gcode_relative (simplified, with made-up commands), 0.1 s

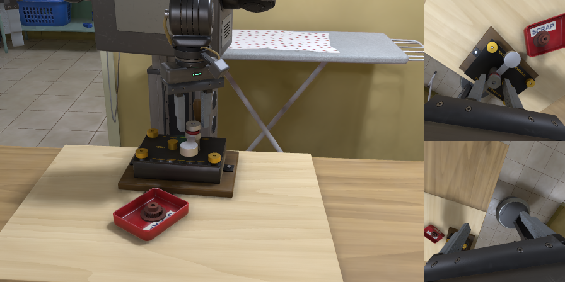R 457 -192 1138, 1 1 -100, -73 -68 -1, 110. L 512 217 1004, 0 0 -100, 59 -81 0, 38. Base. Camera 1326 458 1390, -87 -22 -45, -25 97 1

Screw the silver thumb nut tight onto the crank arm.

T2 G91 G1 X-0.3 Y0.9 Z6.5
